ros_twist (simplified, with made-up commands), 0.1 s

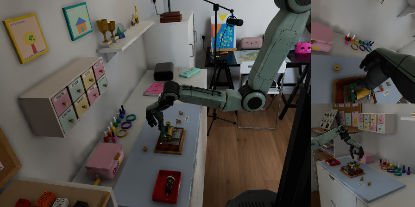R 625 -72 988, -2 -1 -100, 66 -75 -1, 35, tips 19 29 149, 31 83 150, 8 83 150, -13 48 79. Camera 500 873 1658, 11 -86 -49, -99 -5 -12

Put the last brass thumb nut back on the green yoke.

twist: {linear: {x: 0.095, y: 0.088, z: -0.006}, angular: {x: -0.04, y: -0.01, z: 1.37}}
gripper: {position: 0.035}
thumb: {thumb_x: 0.000, thumb_y: 0.000, thumb_z: 0.000}
index: {index_x: 0.000, index_y: 0.000, index_z: 0.000}
middle: {middle_x: 0.000, middle_y: 0.000, middle_z: 0.000}
ring: {ring_x: 0.000, ring_y: 0.000, ring_z: 0.000}
